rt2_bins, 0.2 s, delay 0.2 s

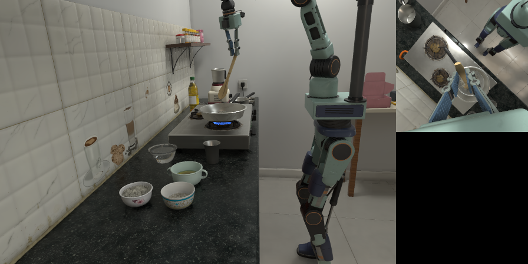R 472 -31 466, -10 -19 -98, -86 52 -1, 20. Base. Camera 333 1489 501, 22 -93 -29, -97 -21 -6

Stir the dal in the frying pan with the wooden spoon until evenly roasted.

0 128 128 128 128 129 128 255 128 128 128
